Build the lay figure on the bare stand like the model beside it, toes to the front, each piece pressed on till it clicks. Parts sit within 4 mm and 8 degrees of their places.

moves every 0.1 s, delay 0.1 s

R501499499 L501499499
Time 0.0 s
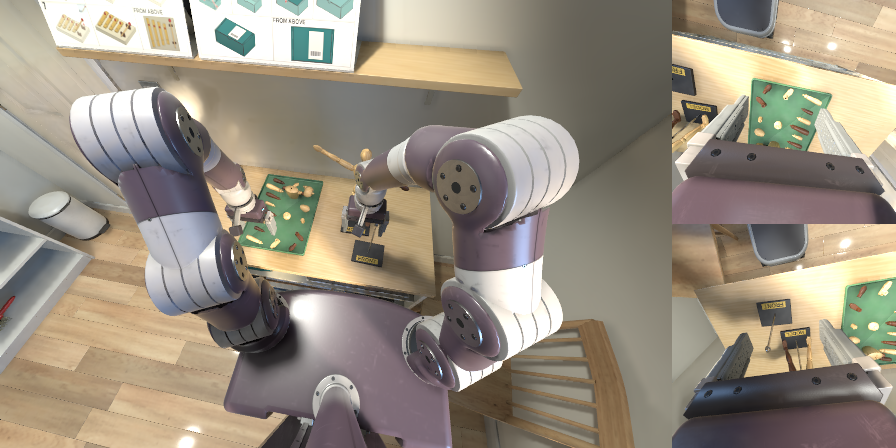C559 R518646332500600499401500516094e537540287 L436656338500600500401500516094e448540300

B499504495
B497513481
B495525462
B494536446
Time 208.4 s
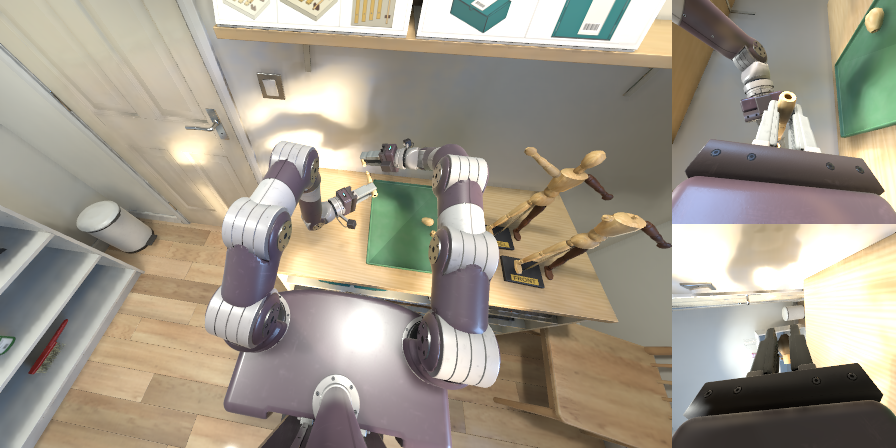C559 R523648409417537541541591501019e562588329 L531650375587493549504600508019e477585336

R502499491 L498493501493501492500
hold
R499499499
hold
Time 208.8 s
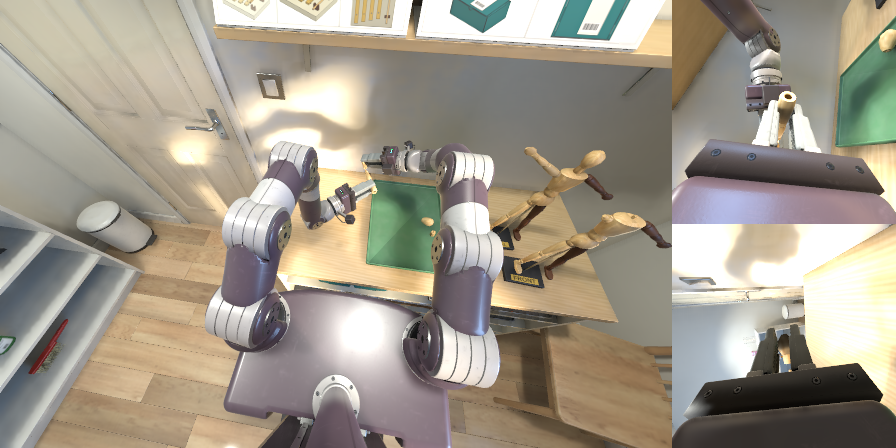C559 R524648407417537541541591502019e563585328 L530648376587489549513599498019e476585336

hold
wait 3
R501499499
hold
hold
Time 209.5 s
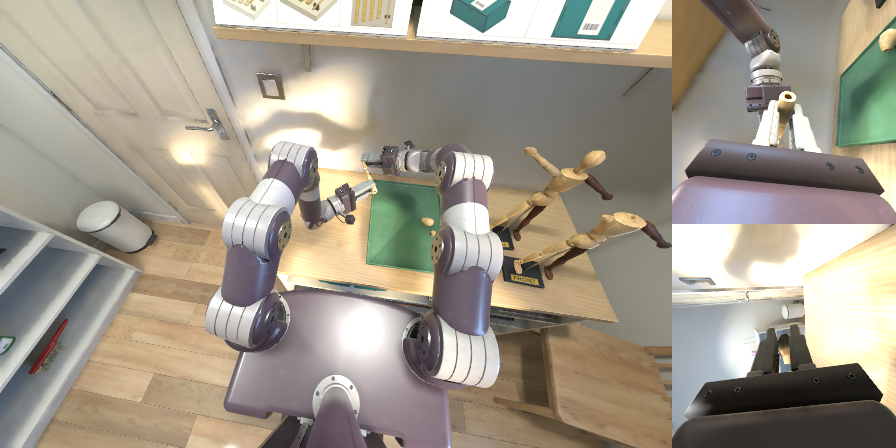C559 R524648407417537541541591502019e563585328 L530648376587489549513599499019e476585336

hold
R498499495500499500500
R498500492501499500500
R498499492
R500499494
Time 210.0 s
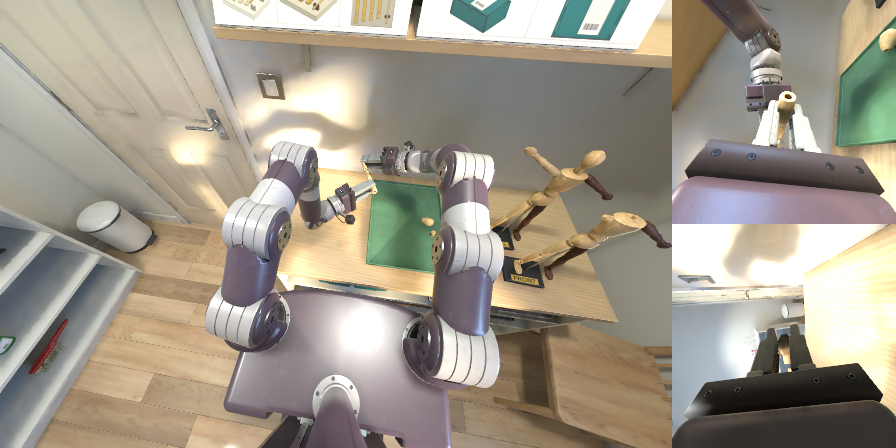C559 R523648405416537540541591502019e563584328 L530648376587489549513599499019e476585336

R500499495
R501499495
R500498494
R500499494
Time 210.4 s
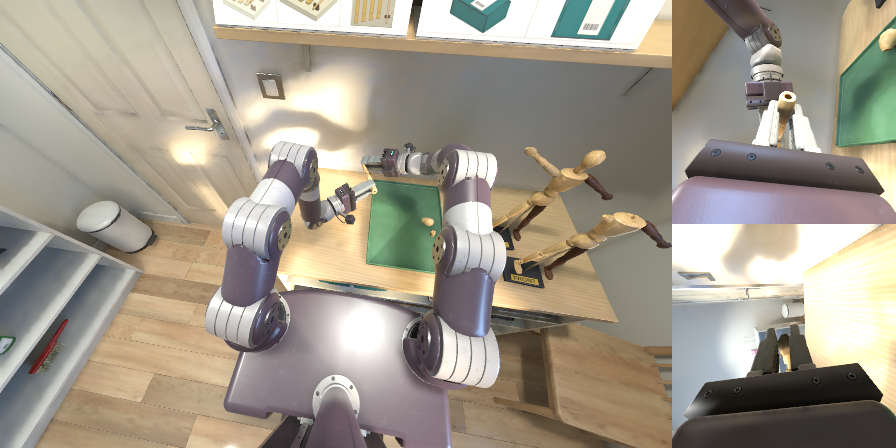C559 R524648404416537540541591503019e563583327 L530648376587489549513599499019e476585336

R500499496
hold
hold
R501499495500498500500 L499499501500499500500
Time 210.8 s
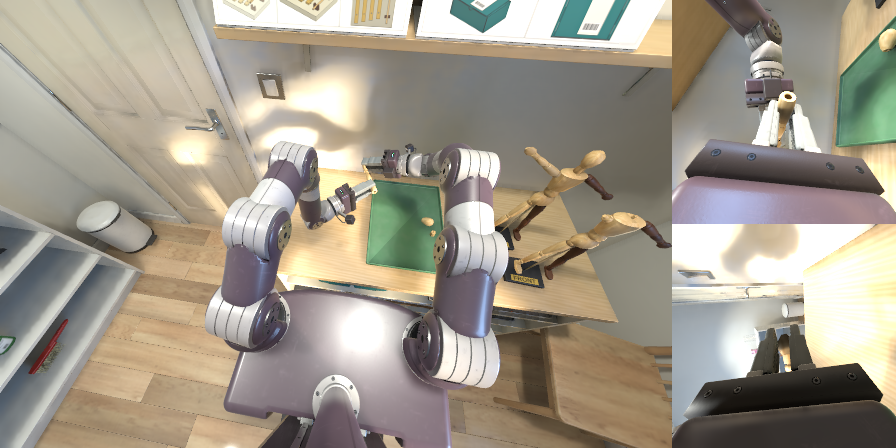C559 R524648402416537540541591503019e563582327 L530648376587489549513599499019e476585336

R502498492499498500500 L499499504499498500500
R503498490499497500500 L499499506499497500500
R503499489498497500500 L498499508500496500500
R502500489
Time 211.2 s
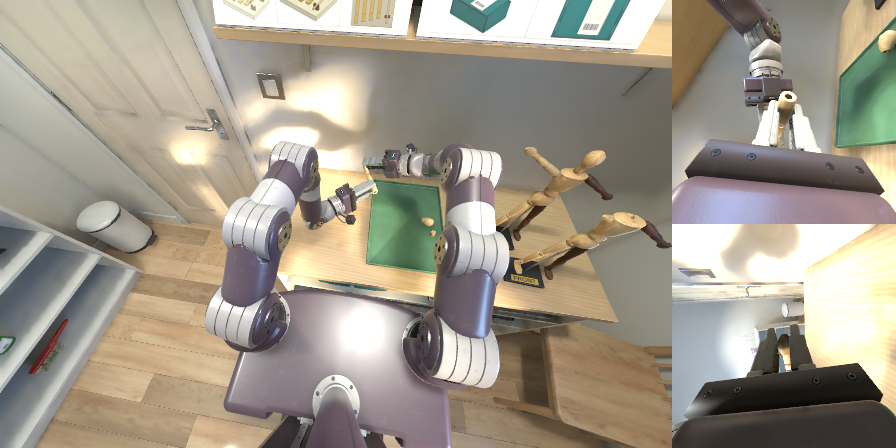C559 R525647402416537540541591504019e564581326 L530648376587489549513599498019e476585336

hold
R500500494499498500500 L497497505500498500500
R498501497499499501500 L497497503
R499501498 L498497502500499499500
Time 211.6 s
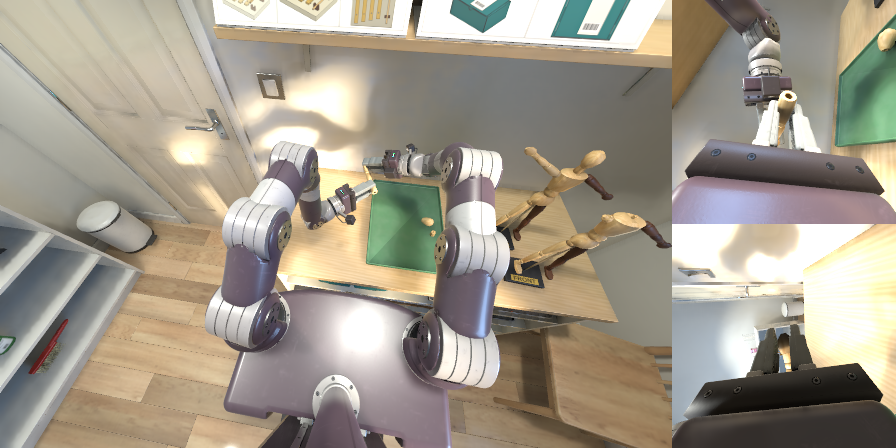C559 R524647401416537540541591503019e563581326 L530648376587490549513599498019e476585336

hold
hold
hold
R499499499500500500500 L499498499
R498499501501500500500 L499498497
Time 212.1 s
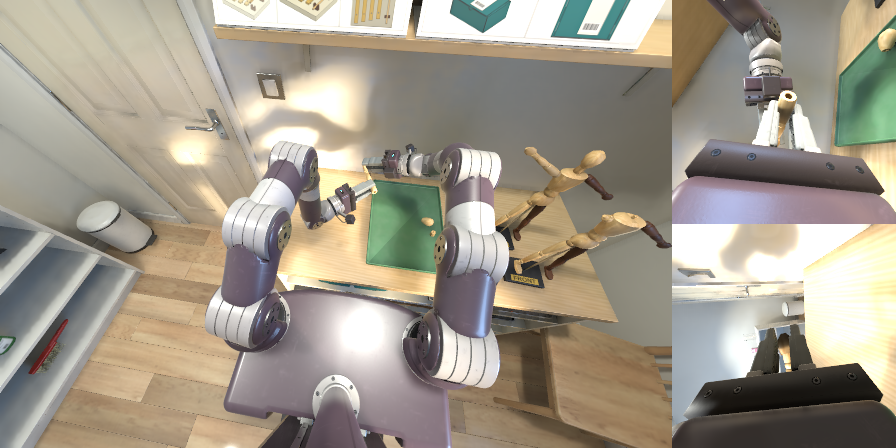C559 R524647402416537539541591502019e563582326 L530648376586490549513599498019e476585336

hold
R499499501
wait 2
R499499501500501500512
hold
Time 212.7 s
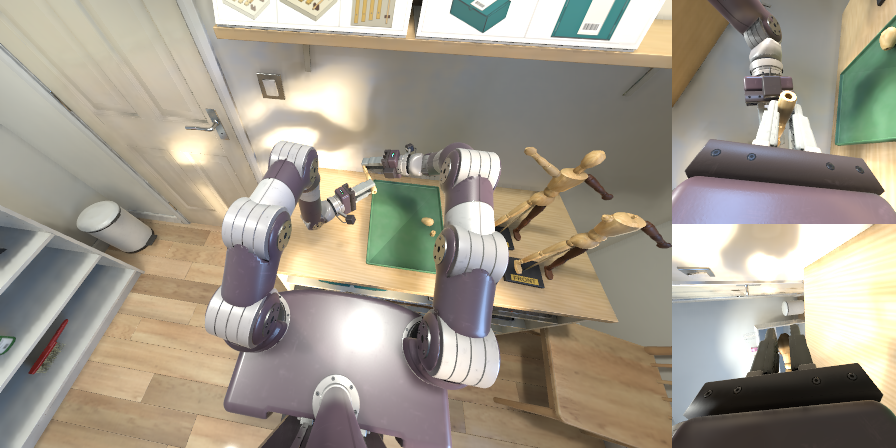C559 R524647402415537539541591503019e563582327 L530648376586490550513599498019e476585336

hold
hold
R505497497 L496499500500498501500
R513493492 L490498503501495504500
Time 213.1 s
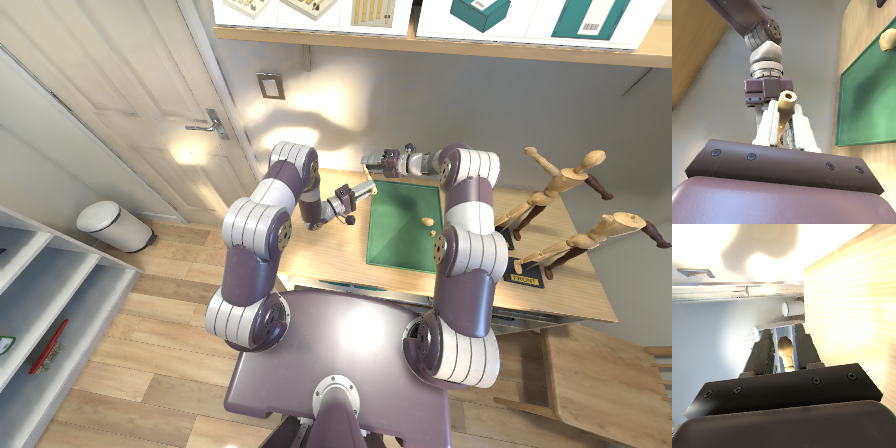C559 R524647402416537539541591503031e563582327 L530648376586489550513599498019e476585336

R517489488499501500500 L483496506501491506500
R515486485495501500500 L477495507501487509500
R507482480488501500500 L471494508501483511500
R498476474479503499500 L465492509502481513500
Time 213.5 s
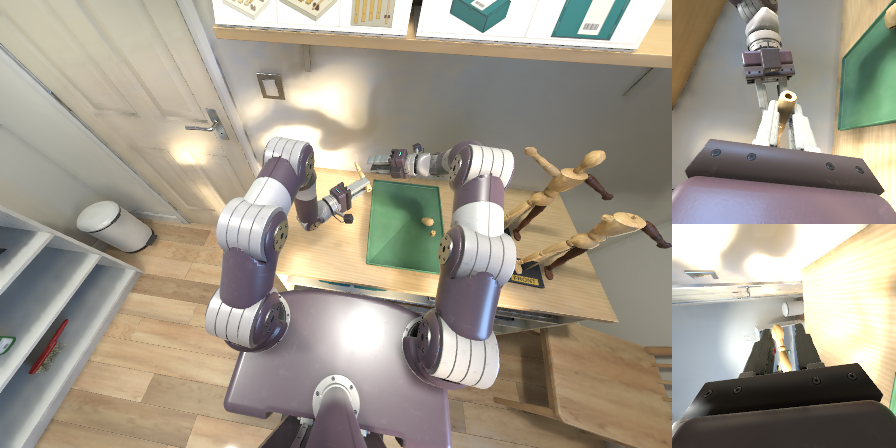C559 R529644398416538539541591500031e566577324 L523647378580495560505600501019e474580334

R490470468472506498500 L460491509502479515500
R486464462467510496500 L456490508501478517500
R485461457467513495500 L454489505500479517500
R486459455469516494500 L453488503500479516500
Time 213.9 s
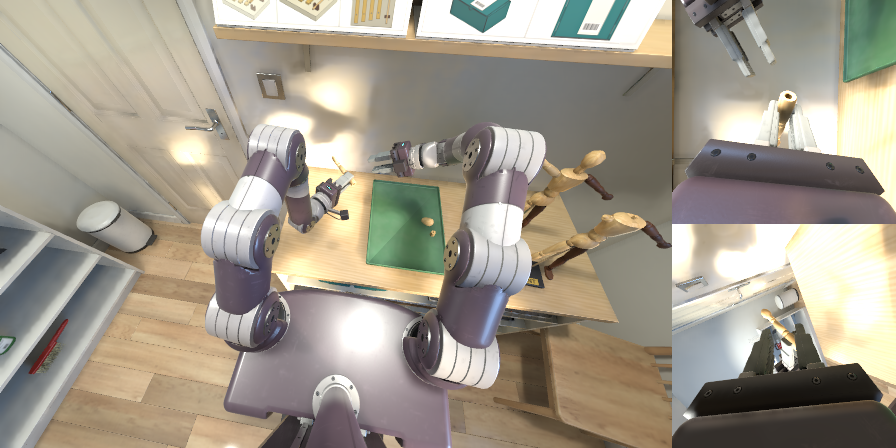C559 R528635388419549532541586470031e562560314 L510644382563507577487599502019e471569328

R488461456472518494500 L456488501500481515500
R490462459476519494500 L461489499499483513500
R492466464481518495500 L466490498498486511500
R494470468485516496500 L471490497499488509500
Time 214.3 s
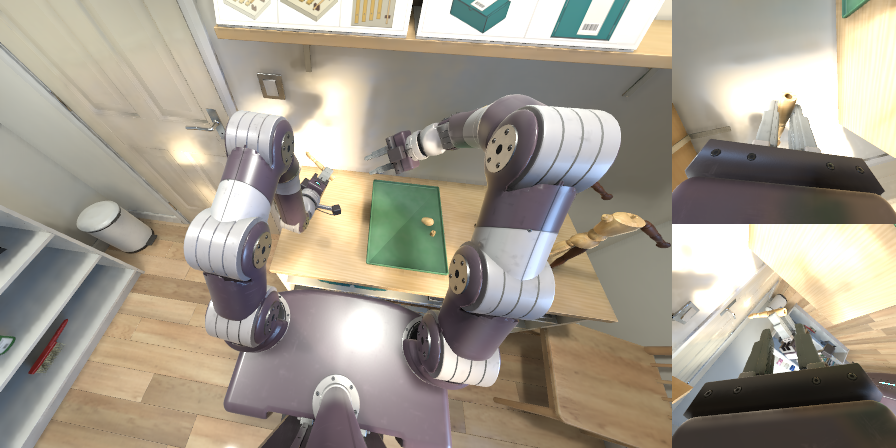C559 R523619371431567526534562429031e555541295 L492640384537518591465594496019e469559322

R495477475490513497500 L478492497499490507500
R496483481493510498500 L483495498499492505500
R498489488495507499500 L489496499499495503500
R499495494
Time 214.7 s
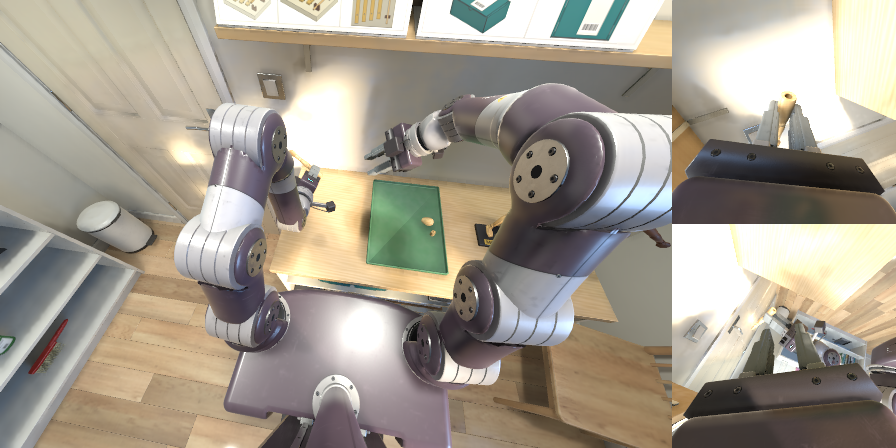C559 R521608359440575527518546413031e551534280 L481636383520523595455589487019e467554317

L499498499
R500499499500500500500
hold
B500498500
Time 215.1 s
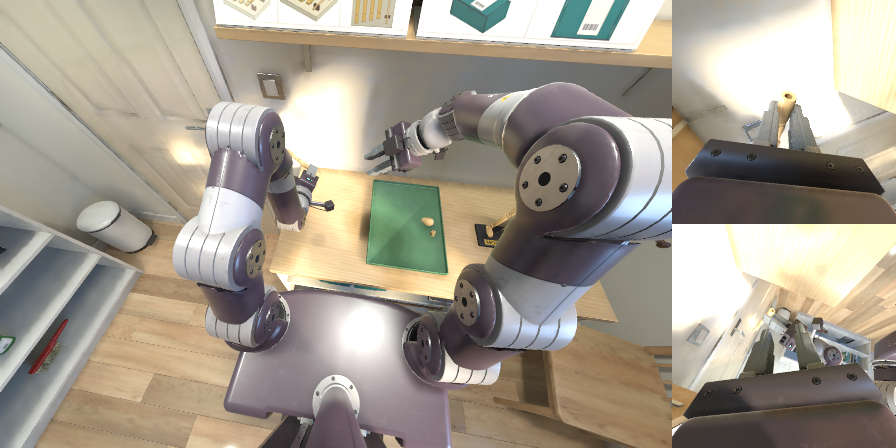C559 R520606357442577527515543411031e551533278 L479636383517525596454588485019e467553316

R499499498 B499493498
B499485496
B498477493
R505499498 B497469491
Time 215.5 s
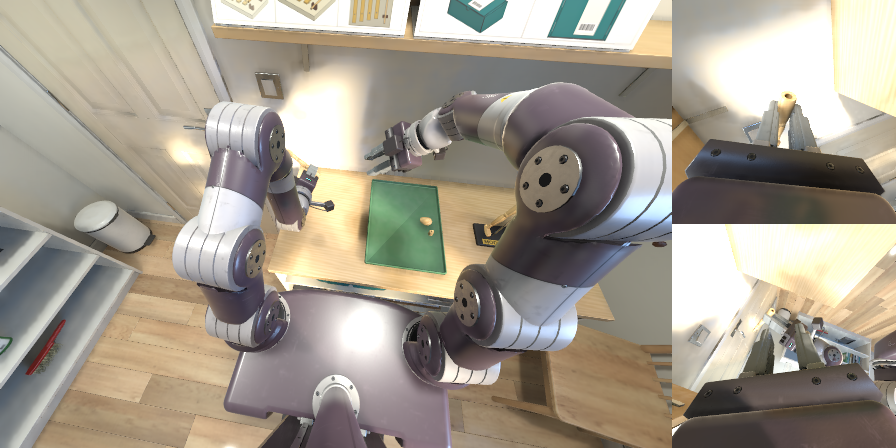C559 R520606357442577527515543411031e553533278 L479636383517524596455588485019e469553316

B496462489
B496455488
B495448486
B494443484
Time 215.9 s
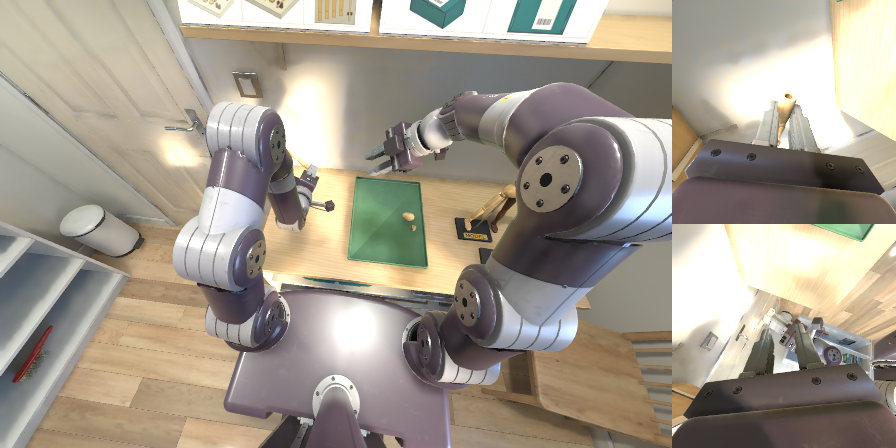C559 R520606357442577527515543411031e552533278 L479636383517524596454588486019e468553316

B494438482
B493435482
B493431481
B492428480
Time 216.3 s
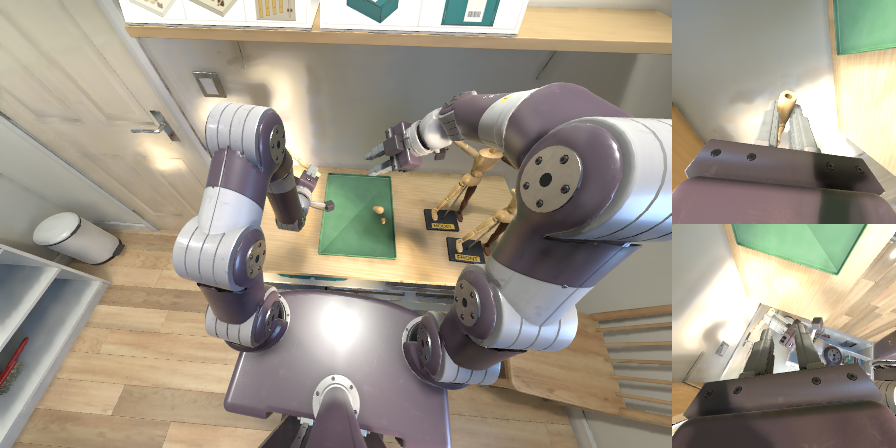C559 R520606357442577527515543411031e551533278 L479636383517524596454588486019e467553316

B492427479
B492426479
B492425479
B493427479
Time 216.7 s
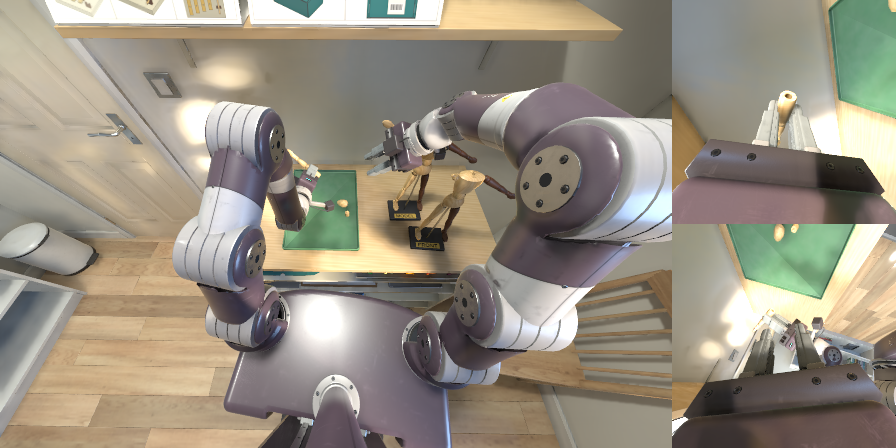C559 R520606357442577527515543411031e551533278 L479636383517524596454588485019e467553316

B493428480
B493432481
B493436482
B494441483
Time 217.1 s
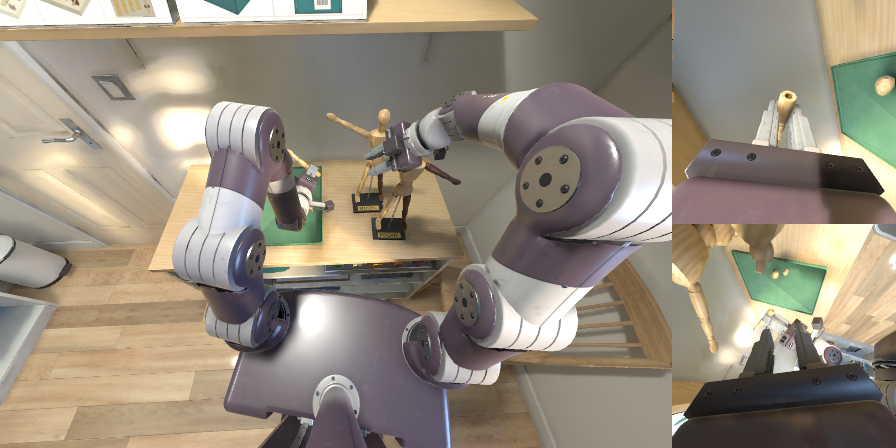C559 R520606357442576527515543411031e550533278 L479636383516524596454588485019e466553316

B495446485
B495452487
B496458488
B497465490
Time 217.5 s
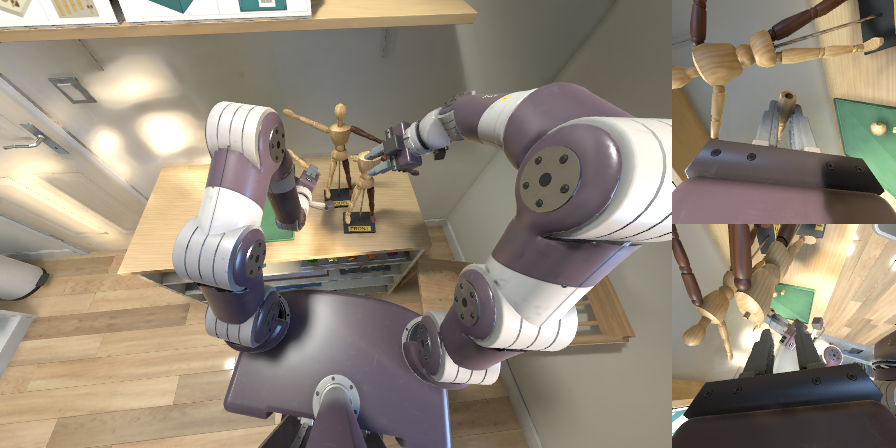C559 R520606357442576527515543411031e550533278 L479636383516524596454588485019e466553316

B497472492
B498481495
B499489497
hold
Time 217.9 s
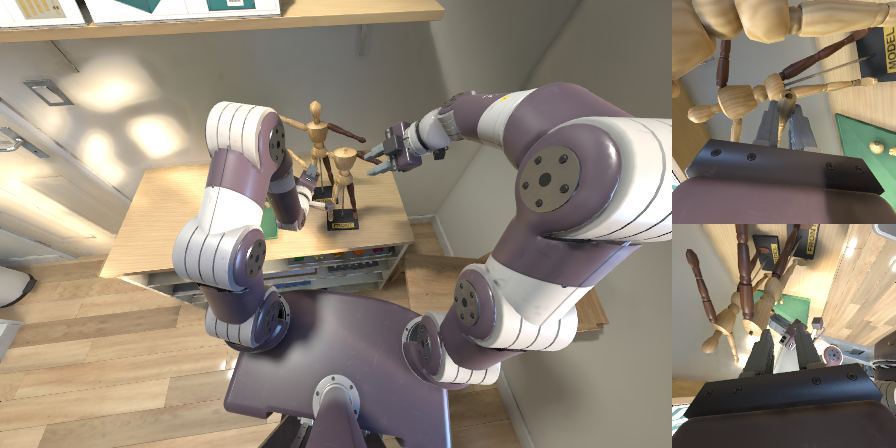C559 R519606357441576527514543411031e549533279 L478636383516524596454588486019e465553316

hold
hold
hold
hold
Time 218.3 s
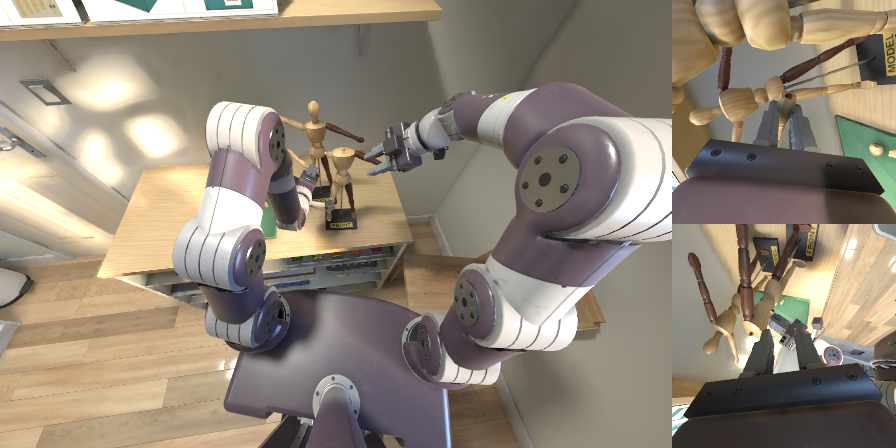C559 R520606357442577527515543411031e551533278 L479636383517524596454588485019e467553316

R501495504497500502528 L502491498503497502500
R500491510492501504500 L502481498506493504500
R498491517488502506500 L502472498509488506500
R494493522486502508500 L502466496510485506500
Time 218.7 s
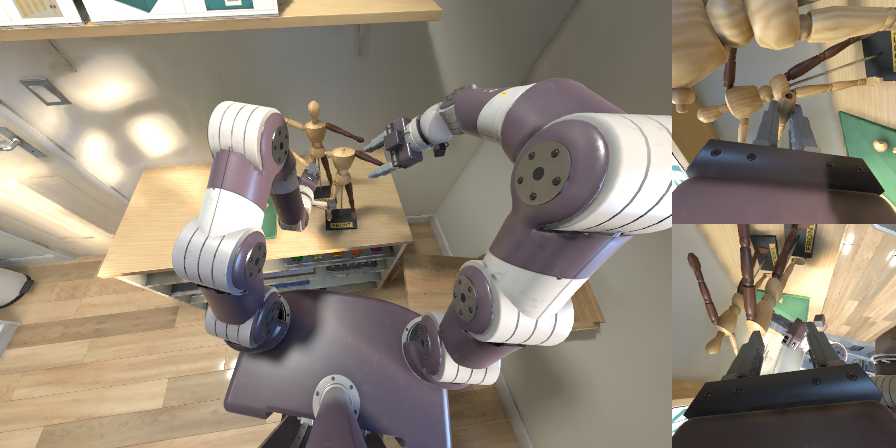C559 R520604359440576523513538409059e551534282 L479632383512521597452587487019e469552314

R492498524484501508500 L501462491511482506500
R491501524483501507500 L500459486511480505500
R492503520485502505500 L499463482509480503500
R492504516487502504500 L499469481506481501500
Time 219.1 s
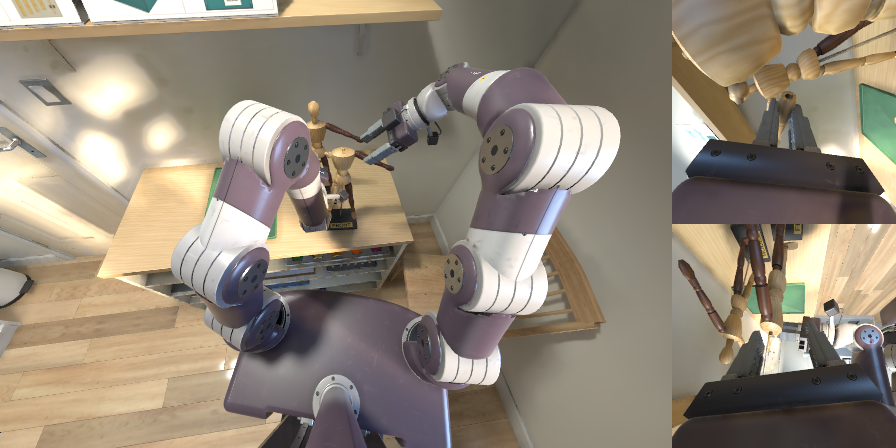C559 R517603369433574507508517402059e552543298 L480617380487506599448584488019e478547305

R491505512490502503500 L500475481505484500500
R491506509492501502500 L502481484503487499500
R490508504 L504490494502491499500
R489510500 L505499504
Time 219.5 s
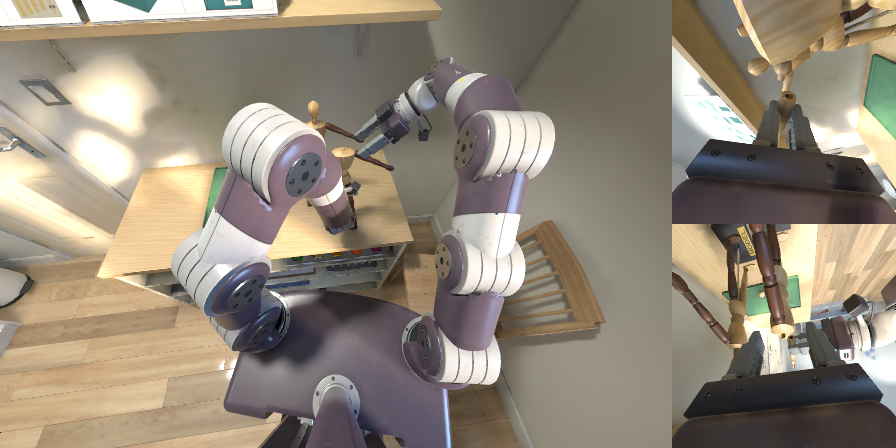C559 R514605375430571497506501400059e552552309 L480606373464499593451585482019e482543297

R492507499 L504502505
L501500501500500500500
hold
hold
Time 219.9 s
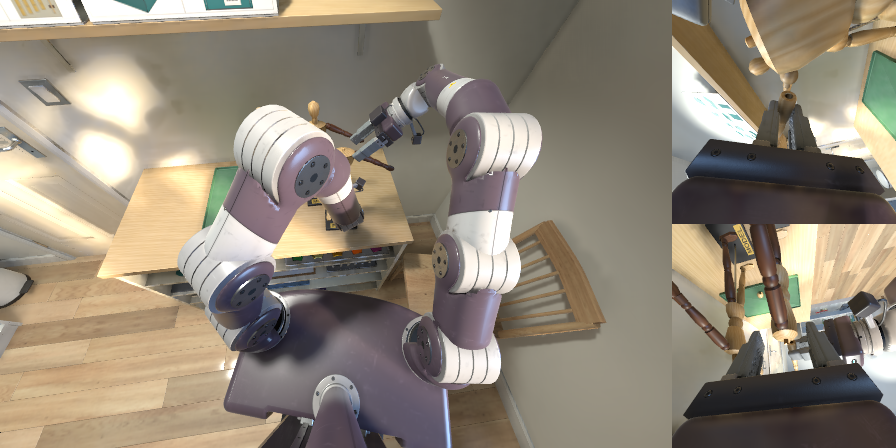C559 R511608375430571496506500400059e551553310 L481607374461499592452585480019e484545298

hold
hold
R494503499 L501498502
R488507498499500501500 L502496504
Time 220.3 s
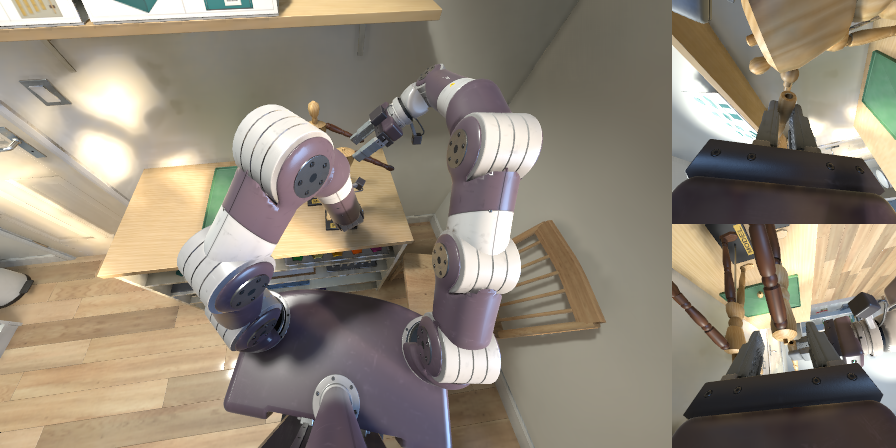C559 R511608376430571496506501400059e551552310 L481606374461499592452586480019e484545298

R485510498 L501497503
R485510499 L500498501
R485511499
R485513498
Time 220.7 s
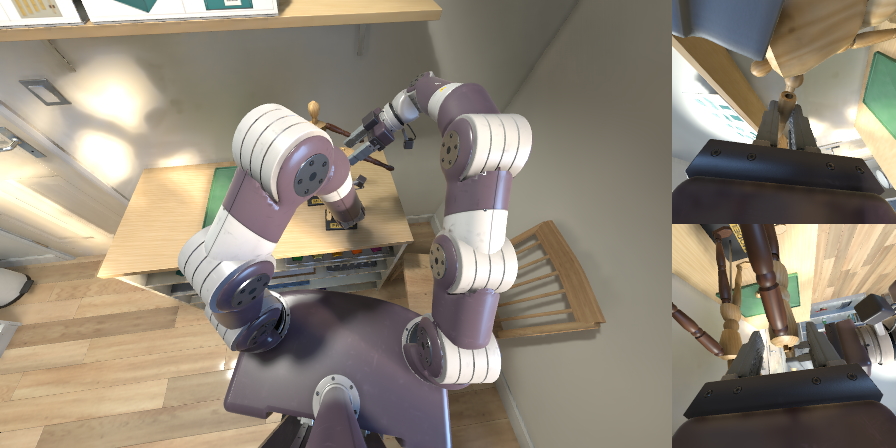C559 R506612375429570496506500400059e548554311 L482606376461499592452585480019e484544298

R488511498
R492507498
hold
R499500498
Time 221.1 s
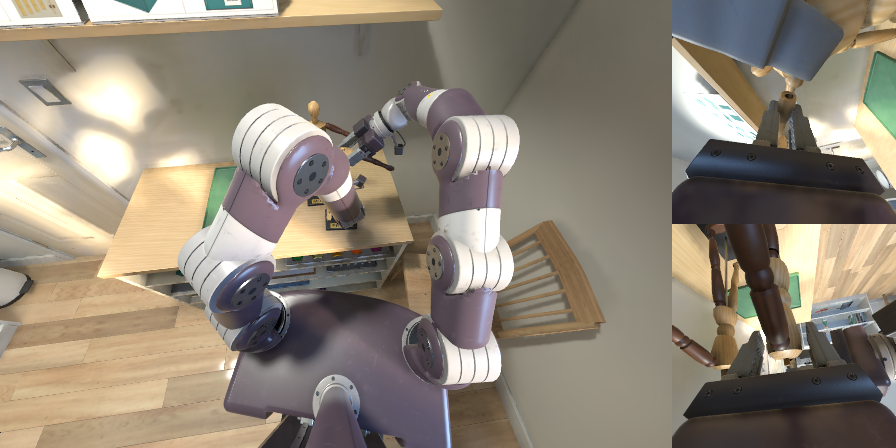C559 R501617375429570496506500400059e546555312 L482606376461499592452586480019e484544298

hold
hold
hold
R500499499500500500460
R500499499500500500460
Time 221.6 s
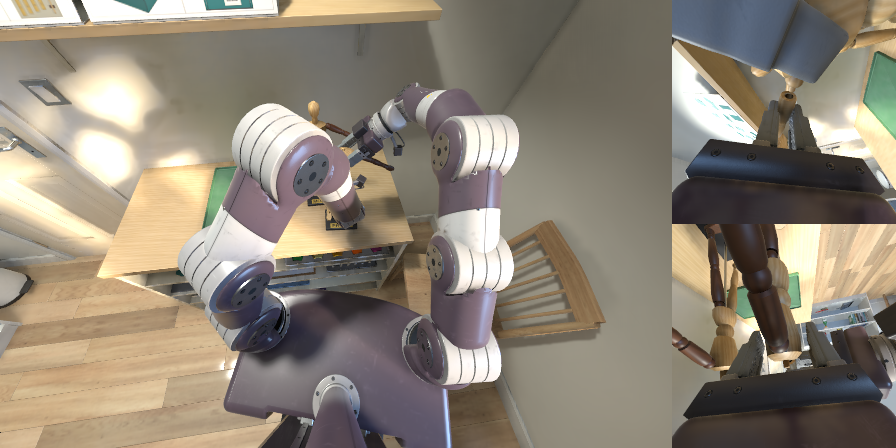C559 R501617375429570496506500400059e546555312 L482606376461499592452586480019e484544298

R500499499500500500460
R500499499500500500490
R500499499500500500490 L501500498
R500499499500500500490 L502501498501499500500
L503501499
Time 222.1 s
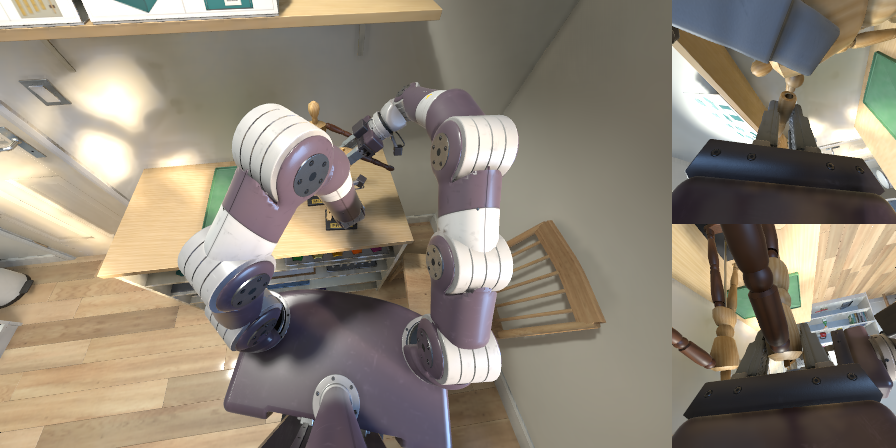C559 R501617375429570495506499400043e546555312 L482606376461499592452586480019e484544298

L503501499
L503501499
L504502499
L504502499
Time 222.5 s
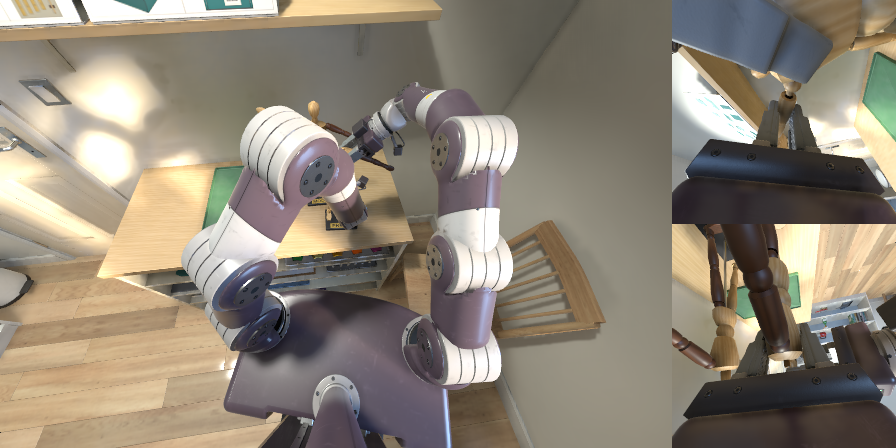C559 R501617375429570495506499400043e546555312 L483607376460498592452586481019e485546299

L504501499
L503501499
L502500499
hold
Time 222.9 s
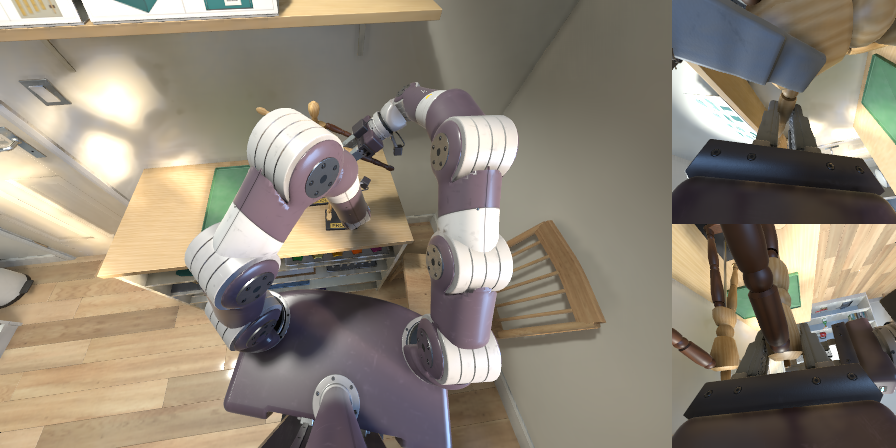C559 R501617375429570495506499400043e546555312 L485607376460498592452586481019e487547299

hold
R496500499 L502502498499501500500
R493501499 L505504498499502499500
R491501499500501501500 L507506498
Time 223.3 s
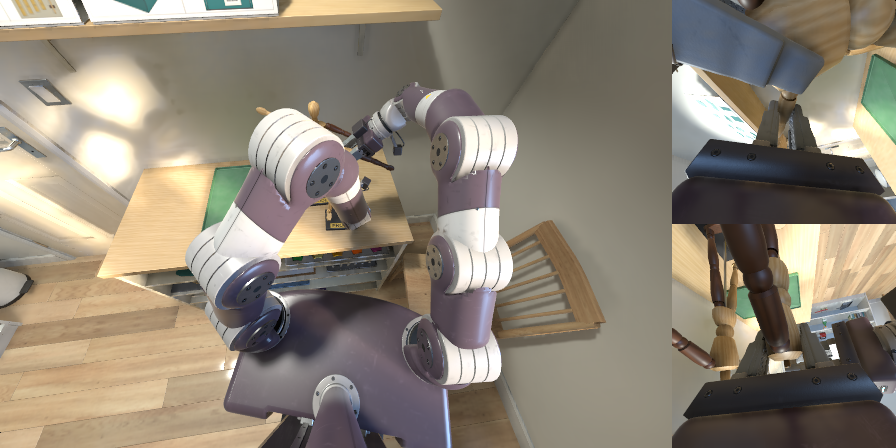C559 R501617375429570495506499400043e546555312 L485608376460498592452586480019e487547299

R489501499 L509507498498503500500
hold
hold
R493501499 L506503498
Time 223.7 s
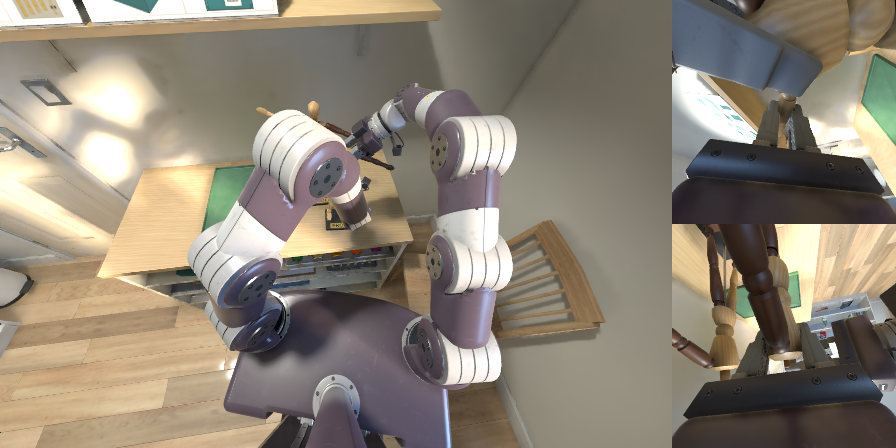C559 R500617376429570495506499400043e546555313 L485608376459497591453586481019e488548301

R497500499 L504501498498502500500
L503501498
R497500499
hold
hold
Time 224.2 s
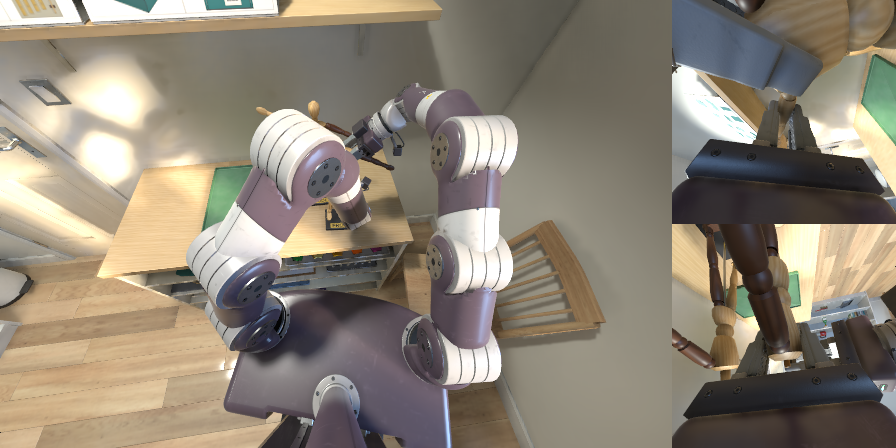C559 R500617375428570495506499400043e546555313 L485608376460498591452586481019e487547300

R500500499 L500499499
R503501499501500499500 L498498499
L497498499500500499500
hold
